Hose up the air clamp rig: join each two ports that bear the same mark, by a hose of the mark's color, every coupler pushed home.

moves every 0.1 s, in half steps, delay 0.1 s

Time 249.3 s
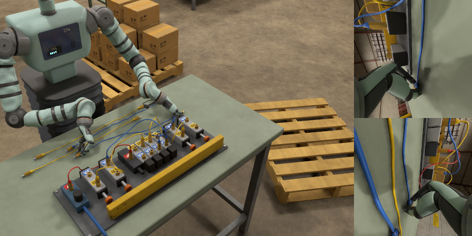C539 R402756506452571448574500433002t513528604i513550605m505537559e333727529 L509755578555571545437499578003t513473604i513451606m506463560e451724647

R502470507507502493500m500500497 L481488521492496506500
R509442511508506483500t501514496i502485495 L467476540482494514500m500500497e478508545
R531420514513508471500t501513496i502487496m500500497 L455460553473490518500t501486495i503516494e468510560
R552408514518510459500t501515495i502486495 L452446556464486522500t501484495i503517493m500500497e458512556
R567410509520510454500t501517494i503484494m500500498 L473432524460484526500t502484495e470512516
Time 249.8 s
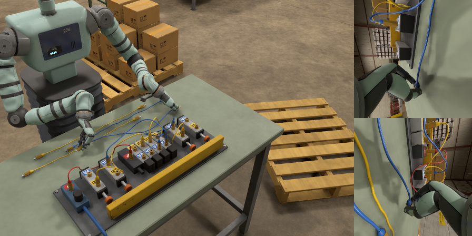C539 R406745508460580455571496430003t513527605i513549606m506537555e336728532 L502751585546581538434503575003t513473604i513451606m506463556e446726656

R578420506519510452500t501518494i503483493m500501498 L498422485460484526500m500500498e492510466
R581426503519510452500 L515418460460484526500m500499498e509506436
R581426503520508451500 L520416451460484526500e517502421
R580424504518508449500e547470483 L521414449460484526500e519494415
R577428504518508449500e540458455 L520414451459484525500e521486417
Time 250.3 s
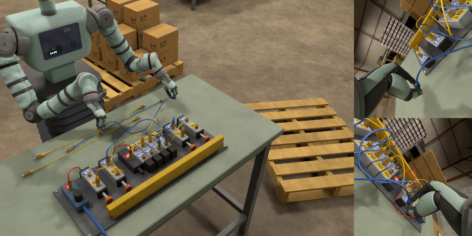C539 R429724510498597475558481421003t513527605i513549606m506538553e352723535 L501731580519598507421511561004t514473604i513452606m506462553e444728647

R579440490521512452500e533444433 L519414452459484525500
R582456469526514456500e528434423 L521422449459484525500
R585476444530516460500e521422420 L535446440460484523500
R587494424535520464500e522428439 L547474435459484525500
R581508419538520464500e524446468 L550504438459484525500
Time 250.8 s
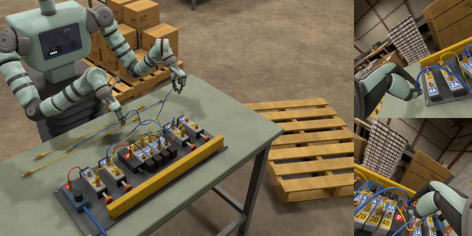C539 R454710505537593495538480410003t513527605i513549606m506538553e362707518 L508711564495595469411510544004t514473604i513452606m506462553e451722626

R571524430535520464500e520456478 L547530448460484523500
R541554454525516466500e499488489 L528558472464486519500
R510582480518512471500e481526507 L508580494471488514500e470528530
R495580493512508478500e480536514 L499574504479492511500e480524541
R491562498506506484500e485528514 L497556506486494506500e486516531
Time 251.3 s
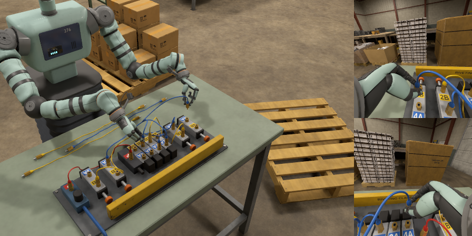C539 R471721491564576511519499402003t512527605i513549606m506538553e365701514 L518722551482576438404502530004t514473604i513452606m506462553e449723625

R493534499 L497530503492496503500
L499508501
R497502500500500500500
hold
hold
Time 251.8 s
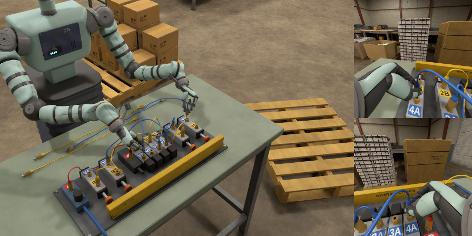C539 R471730490569571512517500401003t512527605i513549606m506538553e362705516 L518730552481571432404500527004t514473604i513452606m506462553e447725629

L496496502
hold
hold
hold
R497502497 L497502497503500494500
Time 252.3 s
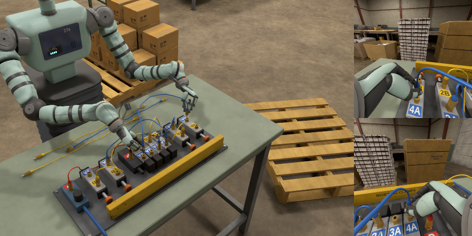C539 R471730491569571512517500401003t512527605i513549606m506538553e362705516 L517730552481571432404500527004t514473604i513452606m506462553e447725629

R498508496 L497506497502500491500
R497512497 L497510497503500494500t501483494
R497510500 L497510500
R497504500 L497504500
R497500500 L497498500
